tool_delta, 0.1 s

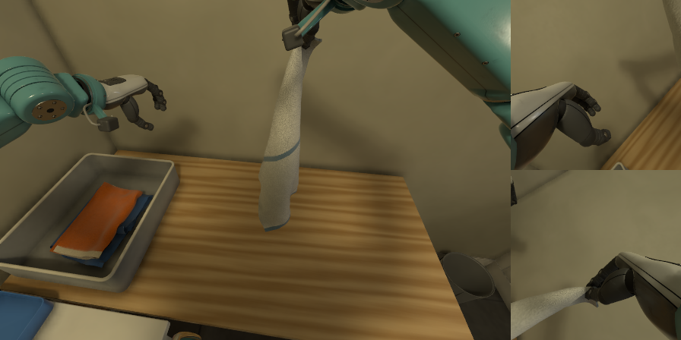R 83 116 433, 16 82 55, -38 -46 80, 0, tips 16 38 125, 22 51 126, 5 50 126. L -234 285 454, 14 92 37, -31 40 -86, 40, tips 15 -19 124, 21 -74 125, 4 -75 125. Base. Head 6 46. Camera 768, 0 72 70, 100 0 0

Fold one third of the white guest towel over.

R502495497496507488500t503533485i497479490m500490494 L506505506502501501499t500500500i500500500m500500500 B500500500 E500500
